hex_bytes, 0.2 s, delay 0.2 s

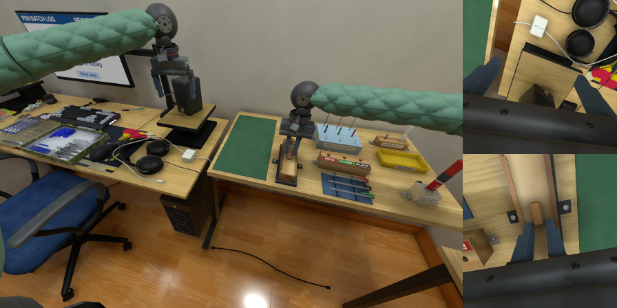R 224 438 505, -3 99 -11, -97 0 25, 18. L -198 264 618, 0 100 0, -99 0 13, 110. Camera 500, 0 67 74, 100 0 0

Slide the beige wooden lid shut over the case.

80E8007D4800800800D6D8058017FD800800800000
